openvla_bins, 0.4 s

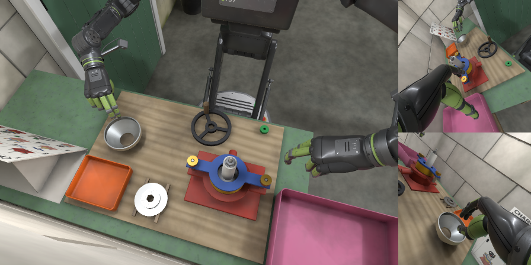R -261 -64 780, 18 81 56, 25 51 -82, 19, tips 16 30 125, 24 64 125, 9 64 125, -10 42 57, -22 41 52. L 268 68 578, 4 46 89, 97 18 -14, 96, tips 15 12 123, 24 -105 125, 6 -106 126, -10 -40 66, -21 -39 59. Base. Camera 787, -3 -46 -89

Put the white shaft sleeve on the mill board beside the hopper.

147 108 64 143 127 133 120 128 126 128 128 130 128 127 131 128 128 128 131 128 127 131 128 128 128 128 128 128 255 128 128 128 128 128 128 128 128 128 128 128 128 128 128 128 128 128 128
